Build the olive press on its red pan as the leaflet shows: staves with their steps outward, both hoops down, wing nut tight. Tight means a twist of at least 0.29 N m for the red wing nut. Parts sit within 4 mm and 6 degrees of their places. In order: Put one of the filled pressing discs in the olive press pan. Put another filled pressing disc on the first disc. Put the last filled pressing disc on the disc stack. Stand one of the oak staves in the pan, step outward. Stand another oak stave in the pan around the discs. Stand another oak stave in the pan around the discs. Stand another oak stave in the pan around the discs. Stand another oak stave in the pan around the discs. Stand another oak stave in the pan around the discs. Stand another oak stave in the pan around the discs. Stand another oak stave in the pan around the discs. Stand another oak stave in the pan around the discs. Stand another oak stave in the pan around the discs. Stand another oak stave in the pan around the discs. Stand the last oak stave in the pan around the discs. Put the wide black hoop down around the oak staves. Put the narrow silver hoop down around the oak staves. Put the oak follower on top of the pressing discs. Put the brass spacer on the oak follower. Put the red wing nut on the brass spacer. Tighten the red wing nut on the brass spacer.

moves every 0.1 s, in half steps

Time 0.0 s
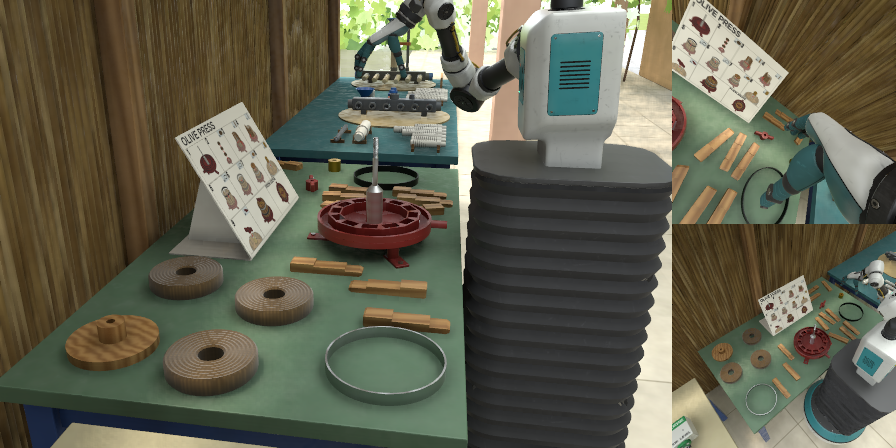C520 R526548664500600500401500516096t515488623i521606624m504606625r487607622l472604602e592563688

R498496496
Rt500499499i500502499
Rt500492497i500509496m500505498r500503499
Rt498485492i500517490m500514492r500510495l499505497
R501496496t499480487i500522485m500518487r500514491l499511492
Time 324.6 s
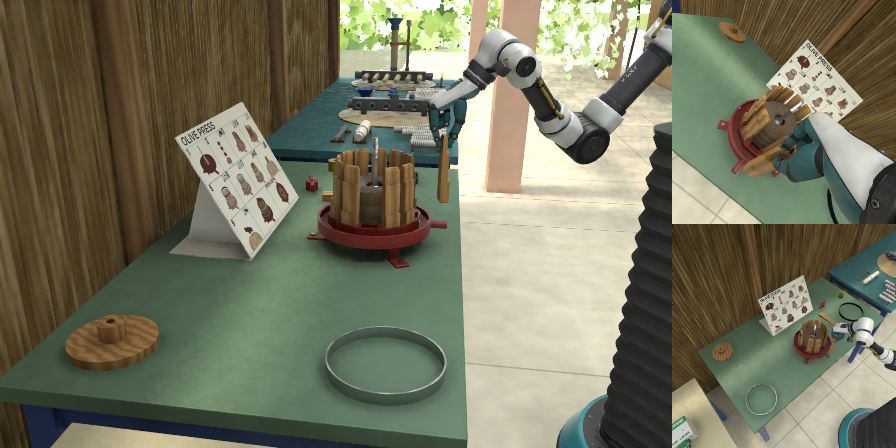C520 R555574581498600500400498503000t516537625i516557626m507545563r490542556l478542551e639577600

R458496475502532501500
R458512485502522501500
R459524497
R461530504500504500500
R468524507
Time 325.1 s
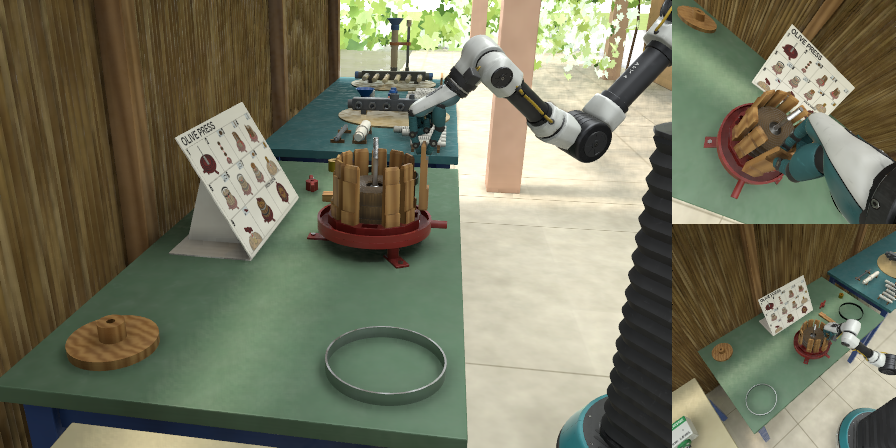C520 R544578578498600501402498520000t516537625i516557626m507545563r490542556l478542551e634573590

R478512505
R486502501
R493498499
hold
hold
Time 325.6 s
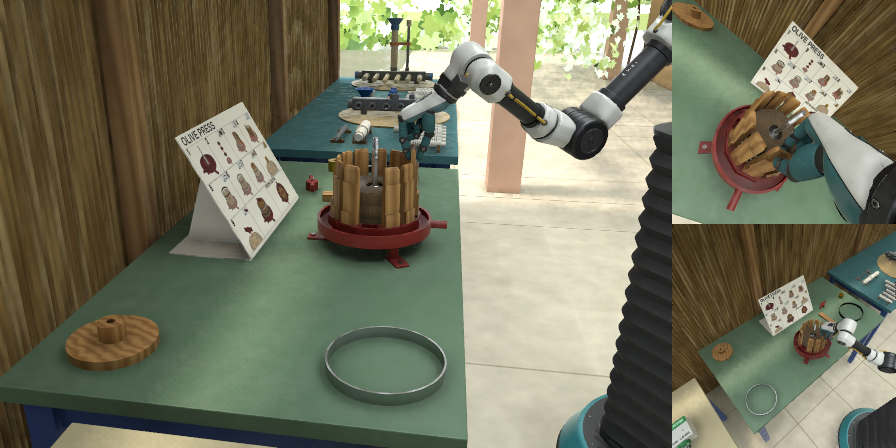C520 R540580579498600501402498520000t516537625i516557626m507545563r490542556l478542551e632571591

hold
hold
hold
R504496501
R507494501
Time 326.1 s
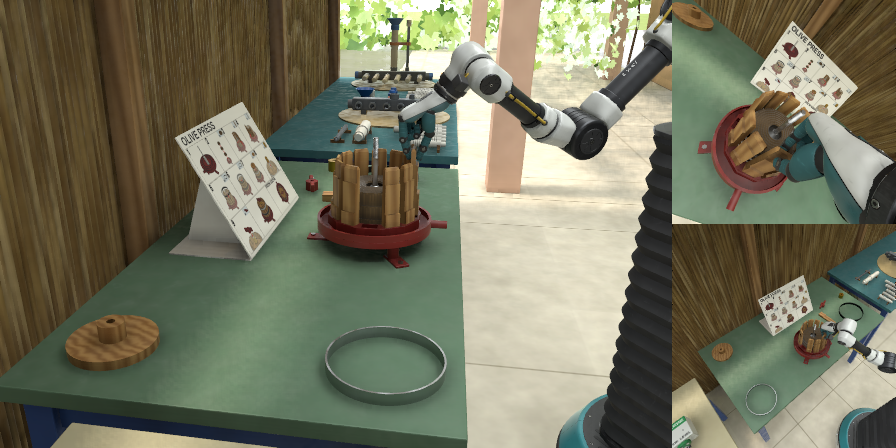C520 R540580579498600501402498520000t516537625i516557626m507545563r490542556l478542551e633571591

hold
hold
R501496498
hold
hold
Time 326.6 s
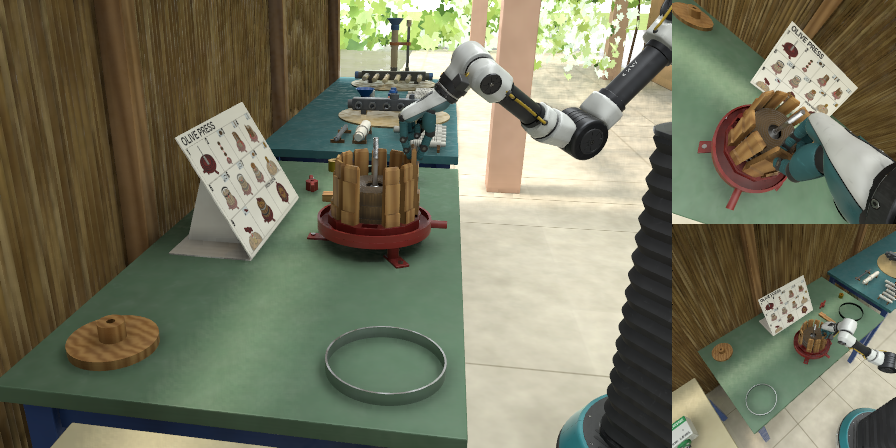C520 R540580579498600501402498520000t516537625i516557626m507545563r490542556l478542551e633571591

hold
hold
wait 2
R502498501
R499500504500498500500
R498502506
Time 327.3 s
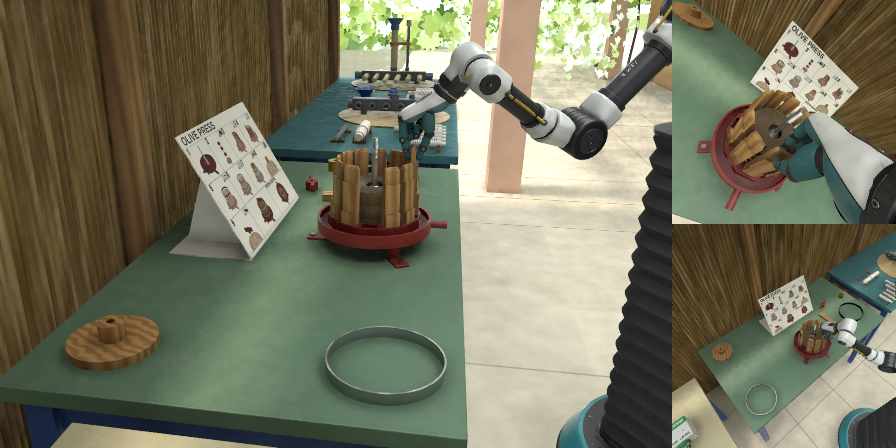C520 R539580580498600501402498519000t516537625i516557626m507545563r490542556l478542551e633571591

R500504503
R503508500
R503508500
R503508500
R503506500
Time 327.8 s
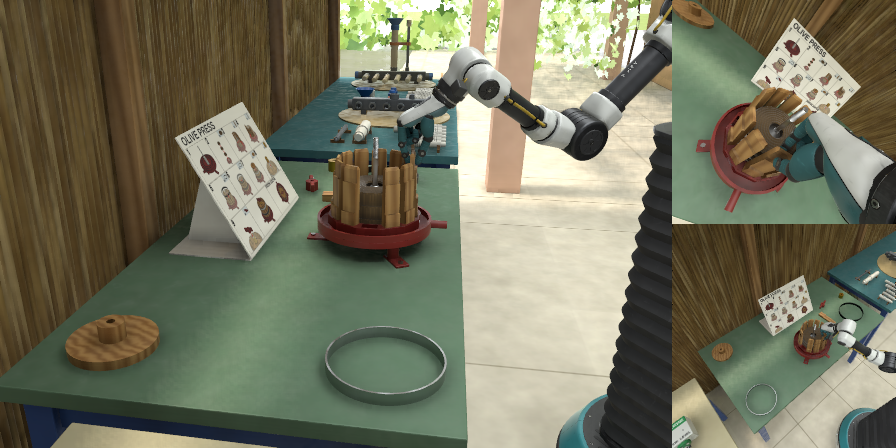C520 R539583580498600501402498519000t516537625i516557626m507545563r490542556l478542551e633572592

R503508500
R503508500
R504508498
R504506498
R501506498
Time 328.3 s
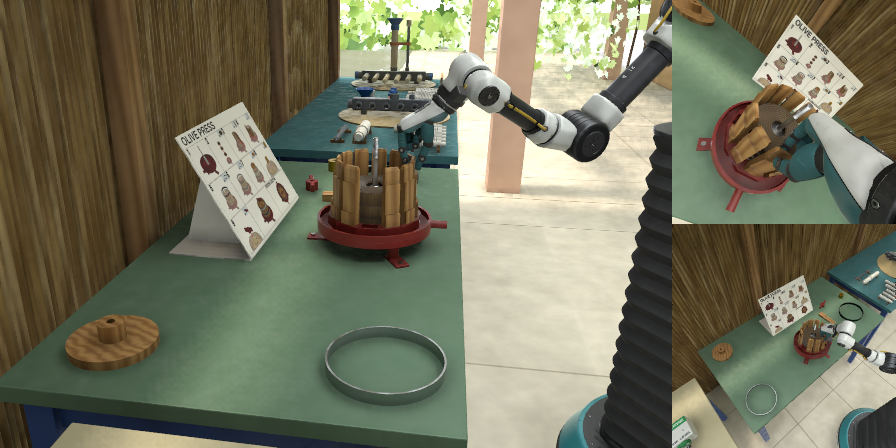C520 R539586580498600501402498519000t516537625i516557626m507545563r490542556l478542551e634573593

R501508498
R503506500
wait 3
Rt502510497i502491497r500501500
Rt501504499i501496499
Rt500499500i500501500r500499500
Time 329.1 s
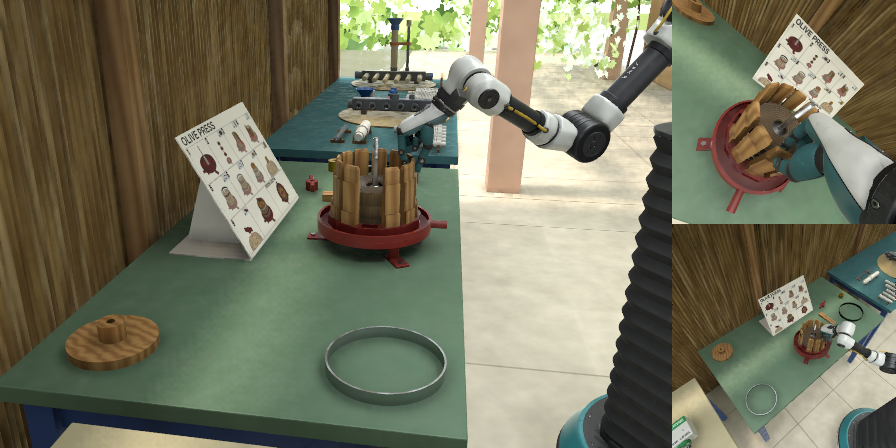C520 R539587580498600500402498519000t516537625i517557626m507545563r490543556l478542551e635573593

Rt499497500i499503500r500499500
Rt500495500i499505500
Rt500493499i499508499m500501503r500498502l500499503
Rt499495500i499505500m500500505r500499506
Rm500499504l501497504
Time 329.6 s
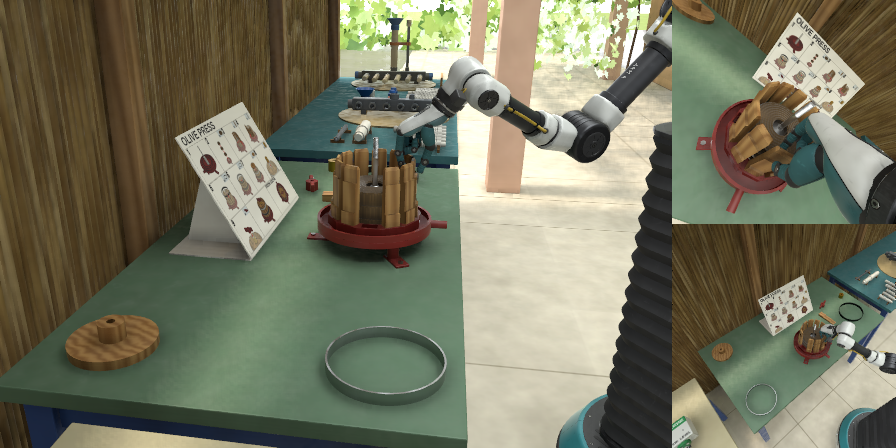C520 R539588580498600501402498519010t516529624i515565625m507545566r490540559l478541553e635574593

R503494497m500498507r500500503l501499504
R503480497t500501500r500500502l500499504
R503462500500498500500t500497500i500502500m499500505r500500502
R505448504500494500500t500490500i500510500r500500502l500500502
R508446506500486500500m500500502r500500502
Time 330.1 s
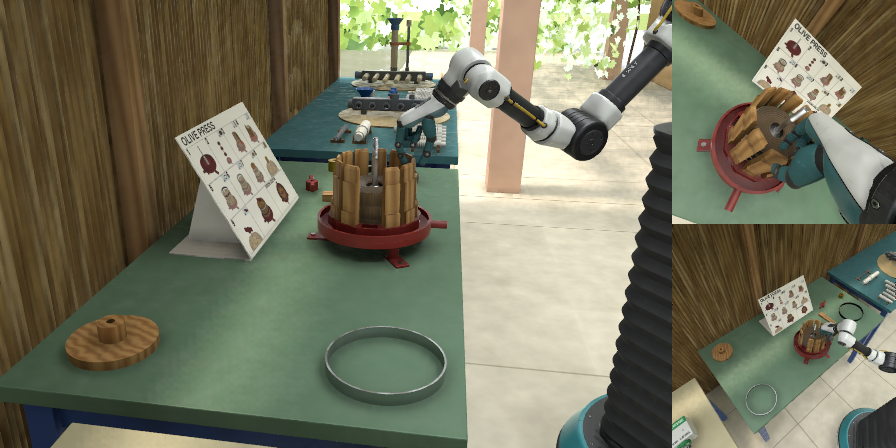C520 R539582580498600500402498517016t515525625i515568626m506544573r490540564l478539558e633572593

R513456513500472500500i500507499m500500501r500500502
R518466523500458500500
R520470529500448500500
R521470531500446500500
R522470529498446499500
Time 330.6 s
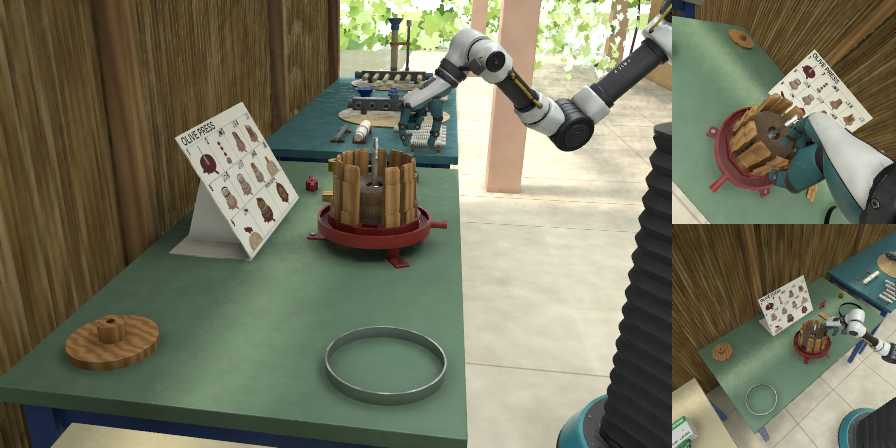C520 R543573586498600500402498482025t515519625i515575625m506544574r490540566l478539559e631570610

R524472528498444499500
R522472524498448499500
R520474522500452500500
R516480518500464500500
R511486512498476499500
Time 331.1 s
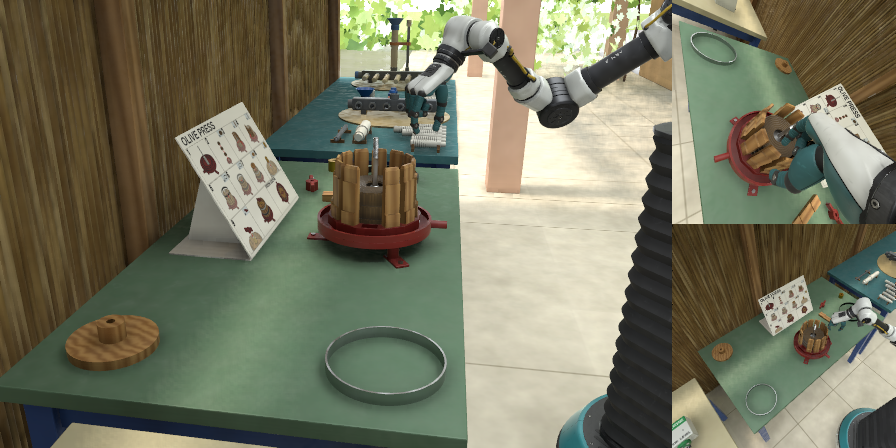C520 R548568592498600500418499443026t515519625i515575625m506544574r490540566l478539559e631561632

R506490505498488499500
hold
hold
hold
B500498500
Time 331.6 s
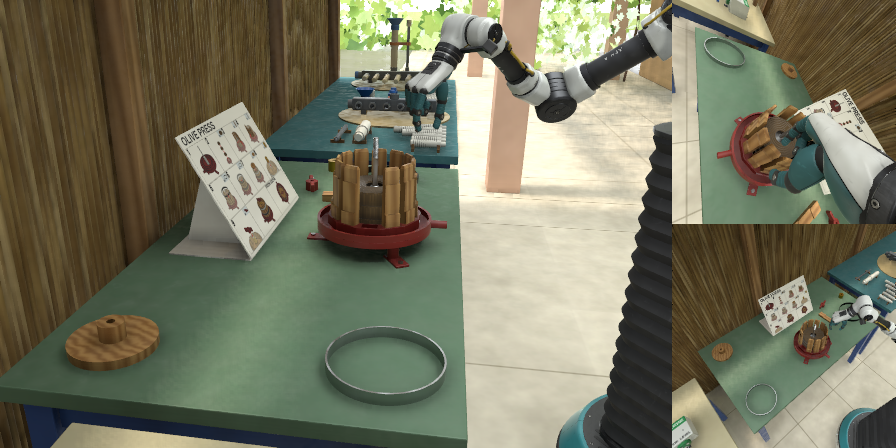C520 R548567593499600499421499439026t515519625i515575625m506544574r490540566l478539559e631559634

B502492500
B505482500
B507471500
R496502505 B509462500
B511455501
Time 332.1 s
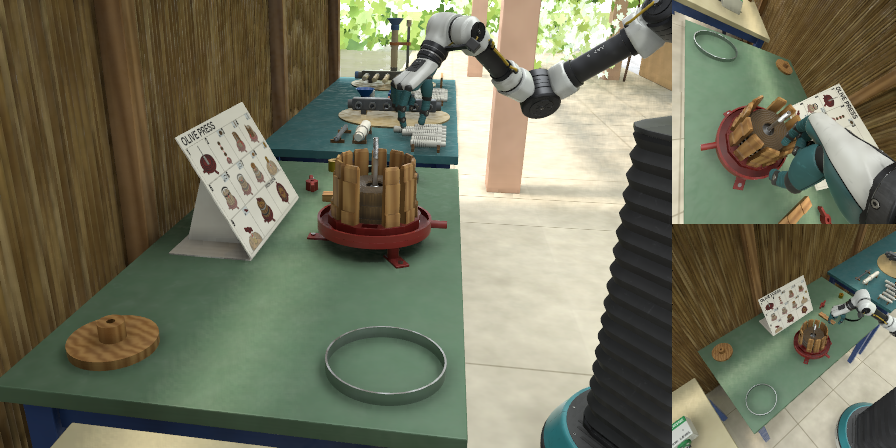C520 R539567604499600499421499439026t515519625i515575625m506544574r490540566l478539559e624558644

B512450501
B513446500
B514445500
B514445500
B513446500
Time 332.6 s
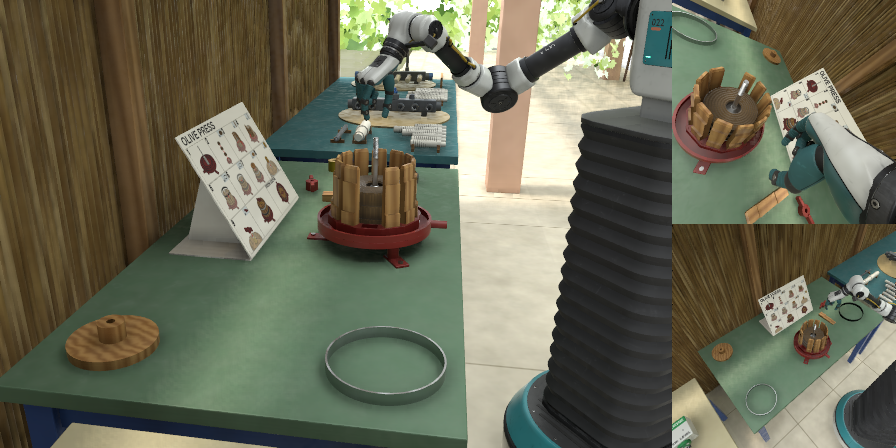C520 R519567627499600499421499439026t515519625i515575625m506544574r490540566l478539559e604559666

B512451500
B510457501
B508465501
B506474500
B504484500
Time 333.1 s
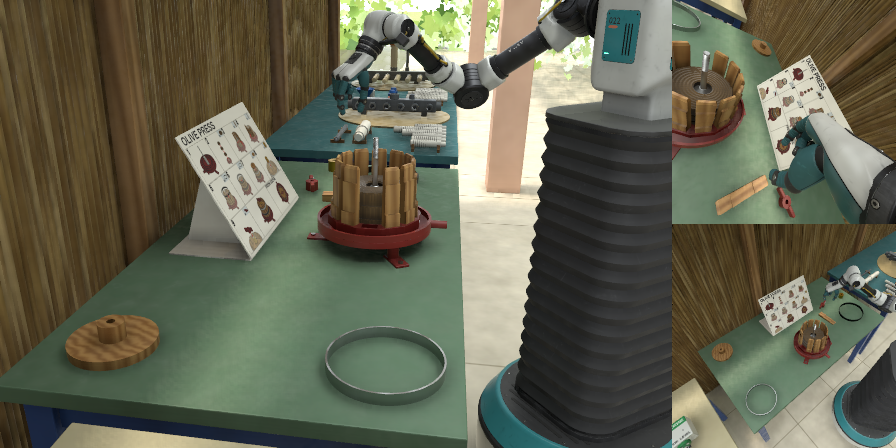C520 R506567642499600499421499439026t515519625i515575625m506544574r490540566l478539559e590559682

hold
hold
hold
hold
hold
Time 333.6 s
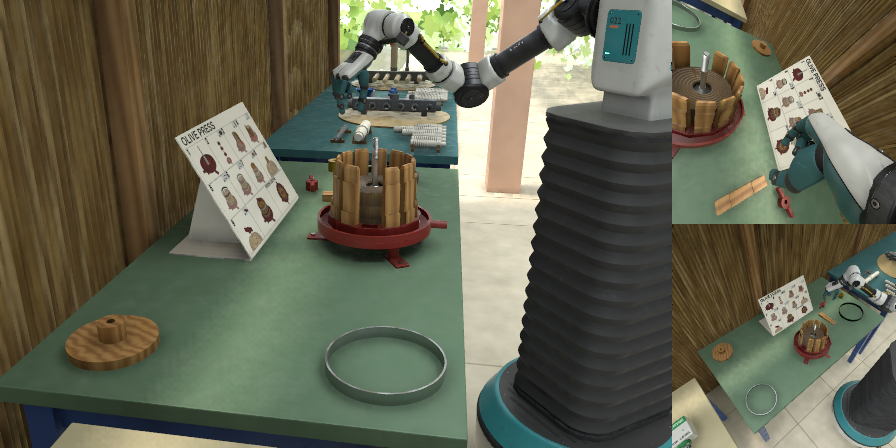C520 R506567642499600499421499438026t515519625i515575625m506544574r490540566l478539559e589559684

hold
hold
hold
hold
hold
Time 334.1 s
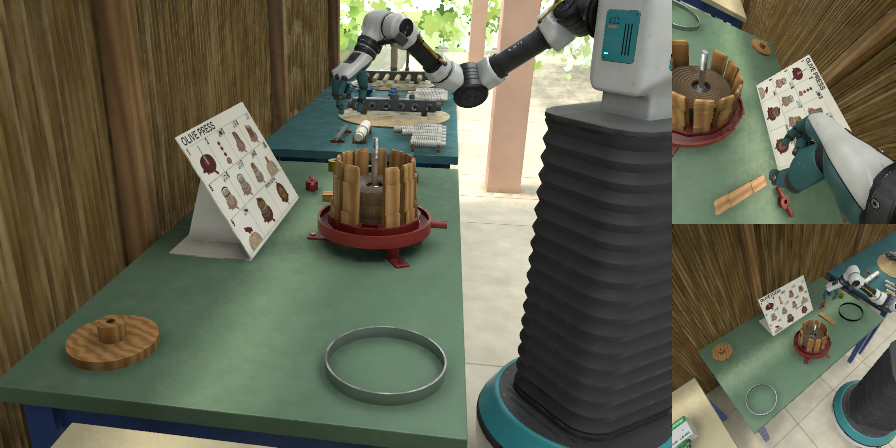C520 R506567642499600499421499438026t515519625i515575625m506544574r490540566l478539559e589559684

hold
R505508504500494500500
R508522506500486500500
R513540513500474500500
R516556516500466500500
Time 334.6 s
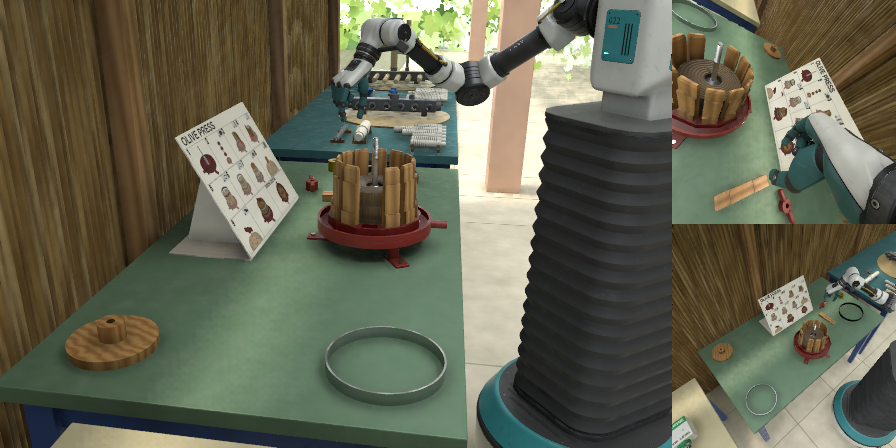C520 R507573644499600500430499429026t515519625i515575625m506544574r490540566l478539559e591558687

R518568523500460500500
R519572521500456500500
R518572523500456500500
R519570521500458500500
R519568521500458500500
